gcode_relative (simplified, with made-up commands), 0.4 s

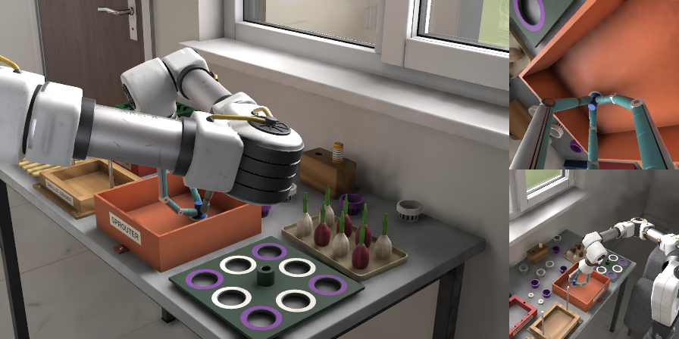R 538 -13 32, 37 7 -93, -48 87 -13, 10, tips 0 -11 198, 9 4 196, -12 4 198. Base. Camera -128 -1004 605, 59 72 -38, 78 -63 0

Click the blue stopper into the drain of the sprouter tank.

G91 G1 X-0.7 Y0.5 Z15.3 A0.0 B0.0 C0.0 S4.0
M100 (thumb) 0.0 -24.3 9.1
M100 (index) 27.4 14.4 13.1
M100 (middle) -31.4 15.6 15.0
M100 (base) -0.3 0.0 0.0
